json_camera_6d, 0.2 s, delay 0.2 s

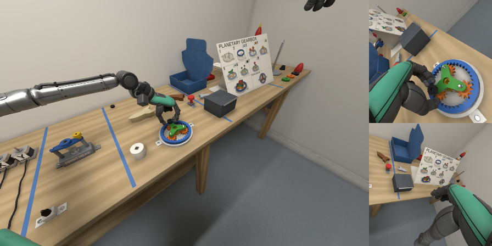R 238 -188 187, 6 75 66, 9 -66 74, 96, tips 15 -12 123, 21 106 124, 4 106 125, -13 107 122, -28 104 102. L -64 -11 521, 5 75 66, -89 34 -31, 31, tips 15 -24 124, 24 -70 125, 6 -70 125, -10 -41 62, -22 -39 56. Base. Camera 385, -7 -75 -66
{"right": {"position": [0.238, -0.188, 0.187], "rotation": [-0.994, -0.015, 0.112, 0.093, -0.663, 0.742], "gripper": 0.096, "thumb": [0.015, -0.012, 0.123], "index": [0.021, 0.106, 0.124], "middle": [0.004, 0.106, 0.125], "ring": [-0.013, 0.107, 0.122], "little": [-0.028, 0.104, 0.102]}, "left": {"position": [-0.064, -0.011, 0.521], "rotation": [0.458, 0.567, -0.685, -0.887, 0.338, -0.313], "gripper": 0.031, "thumb": [0.015, -0.024, 0.124], "index": [0.024, -0.070, 0.125], "middle": [0.006, -0.070, 0.125], "ring": [-0.010, -0.041, 0.062], "little": [-0.022, -0.039, 0.056]}, "base": [0.000, 0.000, 0.000]}

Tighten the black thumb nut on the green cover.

{"right": {"position": [0.238, -0.188, 0.187], "rotation": [-0.994, -0.015, 0.112, 0.093, -0.664, 0.742], "gripper": 0.096, "thumb": [0.015, -0.012, 0.123], "index": [0.021, 0.106, 0.124], "middle": [0.004, 0.106, 0.125], "ring": [-0.013, 0.107, 0.122], "little": [-0.028, 0.104, 0.102]}, "left": {"position": [-0.062, -0.011, 0.520], "rotation": [0.926, 0.201, -0.319, -0.372, 0.625, -0.686], "gripper": 0.031, "thumb": [0.015, -0.024, 0.124], "index": [0.024, -0.070, 0.125], "middle": [0.006, -0.069, 0.125], "ring": [-0.010, -0.041, 0.064], "little": [-0.022, -0.039, 0.058]}, "base": [0.000, 0.000, 0.001]}
